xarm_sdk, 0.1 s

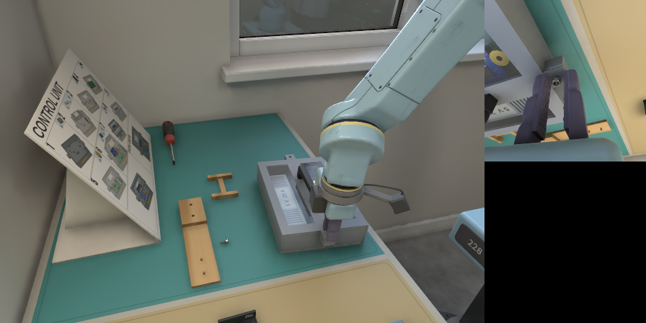R 483 -92 67, 0 0 -100, 24 97 0, 16. Base. Camera 738 264 495, -21 -80 -57, -97 25 1
arm.set_servo_cartesian([482.6, -91.7, 66.5, 179.8, -0.3, 165.9])
arm.set_gripper_position(185)
base.move(0.0, 0.0, 0.0)

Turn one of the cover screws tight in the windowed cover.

arm.set_servo_cartesian([478.6, -92.3, 67.7, 179.8, -0.3, 192.9])
base.move(0.0, 0.1, 0.0)
